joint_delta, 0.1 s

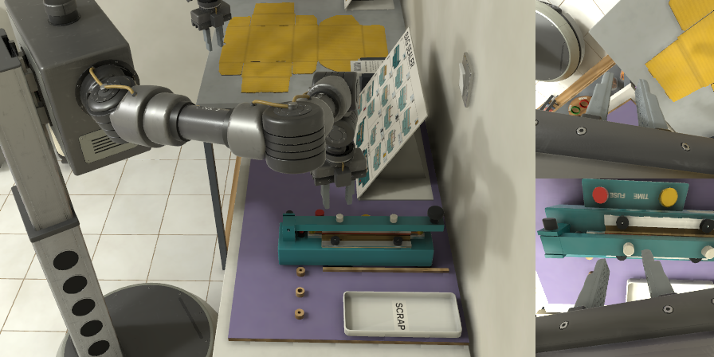R joints 110 61 -119 112 -75 5 65, 452 -434 980, 1 1 -100, 96 -28 0, 40. L joints -61 143 40 107 -54 13 70, 510 340 985, 0 0 -100, 99 11 0, 28. Torso joints 779. Base. Camera -142 -1332 1973, 33 69 -65, 88 -47 -6

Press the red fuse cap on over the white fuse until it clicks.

R550522474470477528443519 L502499500499499502499500 T498 B500500500
